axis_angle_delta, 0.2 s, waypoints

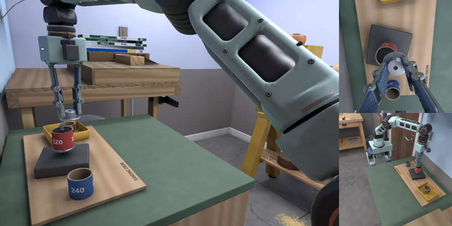R 637 171 181, -1 -1 -100, 25 -97 0, 30. Base. Camera 13 257 347, 80 -53 -28, -54 -84 5

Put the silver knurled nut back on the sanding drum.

position: 0.5 1.9 -0.5; rotation: 0.00 -0.05 1.00 1.7; gripper: 2.3
base: 0.0 0.0 0.0
